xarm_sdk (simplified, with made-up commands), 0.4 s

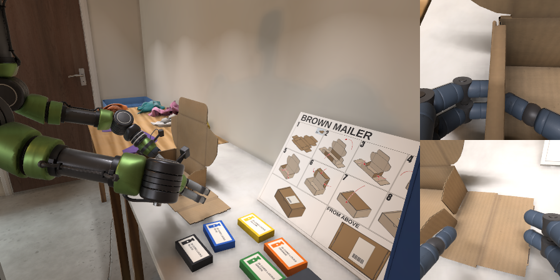R 437 -211 868, 71 35 -61, 33 -93 -16, 72, tips 0 -45 145, 12 44 147, -12 44 146. L 512 134 797, 65 11 -75, 0 -99 -15, 4, tips 0 18 128, 12 -3 130, -12 -1 130. Base. Camera 139 -773 1222, 51 80 -32, 84 -54 -1
right.set_servo_cartesian([436.5, -210.9, 868.3, -165.5, -51.1, 7.9])
right.set_gripper_position(486)
right.move_thumb(0.0, -45.1, 145.1)
right.move_index(11.5, 44.2, 146.7)
right.move_middle(-11.5, 43.9, 146.2)
left.set_servo_cartesian([512.1, 134.4, 796.5, -169.0, -40.0, -7.2])
left.set_gripper_position(24)
left.move_thumb(0.0, 18.4, 127.7)
left.move_index(11.5, -3.3, 130.3)
left.move_middle(-11.5, -1.1, 129.6)
base.move(0.0, 0.0, 0.0)

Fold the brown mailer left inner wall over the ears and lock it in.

right.set_servo_cartesian([394.0, -278.1, 837.6, -186.8, -60.4, 28.2])
right.set_gripper_position(483)
right.move_thumb(0.0, -44.6, 145.2)
right.move_index(11.5, 43.5, 146.8)
right.move_middle(-11.5, 43.7, 146.2)
left.set_servo_cartesian([507.5, 134.5, 788.2, -179.3, -43.8, -0.7])
left.set_gripper_position(0)
left.move_thumb(0.0, 3.5, 118.1)
left.move_index(11.5, 9.5, 121.7)
left.move_middle(-11.5, 9.6, 122.0)
base.move(-0.1, 0.0, 0.0)
